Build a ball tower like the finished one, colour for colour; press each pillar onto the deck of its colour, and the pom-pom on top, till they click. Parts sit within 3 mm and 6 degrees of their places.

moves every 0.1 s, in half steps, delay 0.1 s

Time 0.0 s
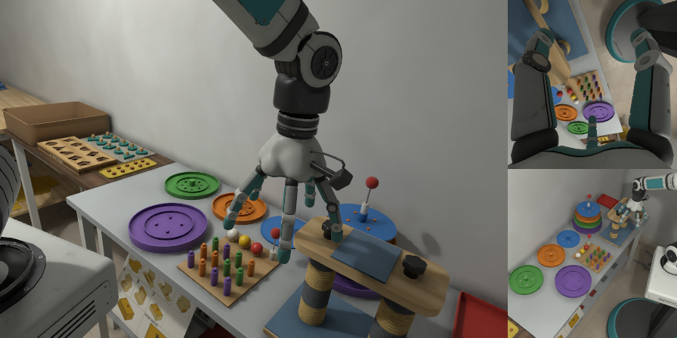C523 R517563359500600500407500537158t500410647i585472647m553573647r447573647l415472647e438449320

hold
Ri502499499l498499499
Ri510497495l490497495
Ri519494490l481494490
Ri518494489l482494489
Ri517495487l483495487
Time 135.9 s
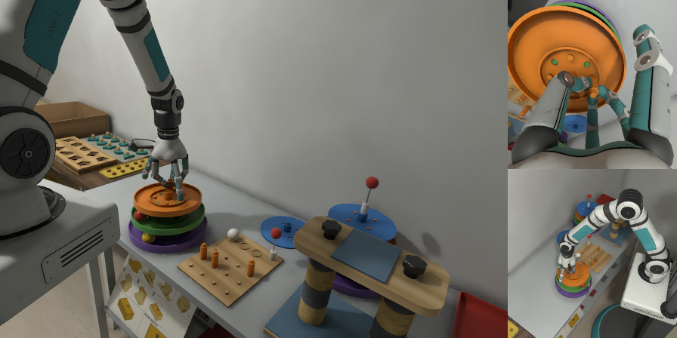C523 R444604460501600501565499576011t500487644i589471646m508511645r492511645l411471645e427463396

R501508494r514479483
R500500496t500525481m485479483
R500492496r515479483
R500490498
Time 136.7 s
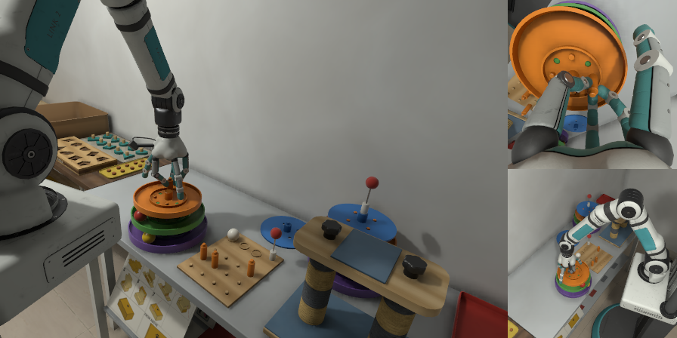C523 R444603459500600500565499576012t500487644i589471646m508511645r492512646l411471645e427463395

R500500498t500514492m492489493r508488492
R500502498t500501500m500499500r500499500
Rt500499500m500501500r500501500
Rr500501500
Rt500500498m500500499r500501499
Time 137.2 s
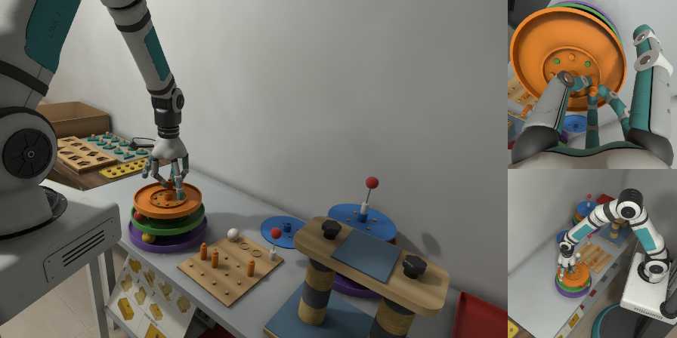C523 R444603459500600500565500576016t500484646i589471646m510513646r491513646l411471645e427463395

Rt500500499m500500499
R500490496t500497499m502503499r498503499
R502478496t500496500m503504500
R509462489t500498500m502503500r498502500
R519456476t500498501i512496493m502502501r497503501l489496494
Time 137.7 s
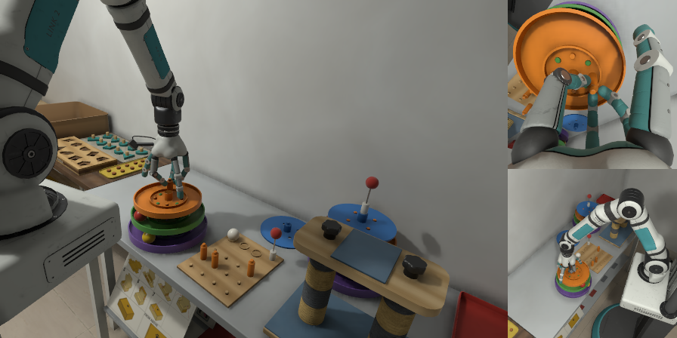C523 R444600459500600500565499576022t500481644i589471646m512516645r490515645l411471645e426461392

R539464452t500498501i516495490m501502501l487496492
R558478432t500498502i521493485m500501501r499500501l479493485
R569492421t500498501m500501500r499500500
R571504417t500506497i506498495m496495497r504494497l492497494
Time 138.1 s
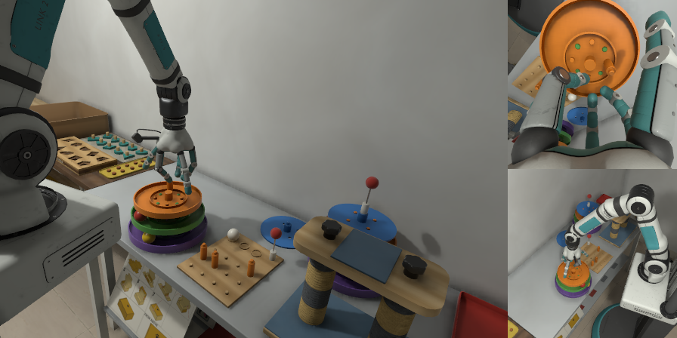C523 R454594448500600501565499576027t500479646i607465634m513518646r487517646l394466634e428456382

R571516417498500500500t500501500i503499497m500499500r501500500l496499497
R569522417t500502499m499499499r501499499
R569530419t500511494i498501502m494492495r506492495l503501503
R567536421t500517490i495502504m491487492r509487492
